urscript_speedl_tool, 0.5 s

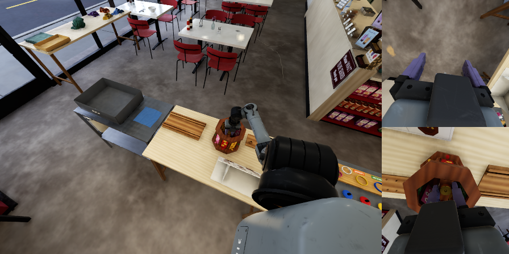R 272 856 552, 0 100 1, -100 0 10, 33. L -176 731 -178, -17 98 7, 41 0 91, 94. Base. Head -66 55. Camera 1067, 0 82 57, 100 0 0

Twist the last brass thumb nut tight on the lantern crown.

speedl(in_tool([-0.001, 0.000, 0.000, 0.00, 0.00, 0.01]), a=5) # right
rq_move(248) # right
speedl(in_tool([0.000, 0.000, 0.000, 0.00, 0.00, 0.00]), a=5) # left
rq_move(0) # left
set_base([0.000, 0.000, 0.000])
set_head([0.00, 0.00])
